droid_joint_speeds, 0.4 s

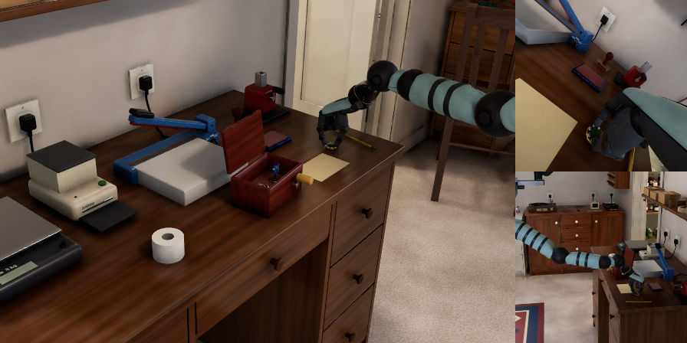R joints 22 51 42 -24 -56 2, 718 -192 782, 1 0 -100, 100 1 1, 7, tips 13 30 124, 22 61 126, 5 44 63, -12 42 56, -28 39 52. Torso joints 485. Base. Camera -5 1115 1486, 52 -71 -48, -80 -61 3

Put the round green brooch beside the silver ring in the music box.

[0.08, 0.06, 0.32, -0.61, -0.23, 0.41, 1.00, 0.000, 0.000, 0.000, 0.000, 0.000, 0.000, 0.000, 0.003, -0.002, 0.000, 0.000, 0.000, -0.001, 0.002, -0.002, 0.000, 0.000, 0.000, 0.000]
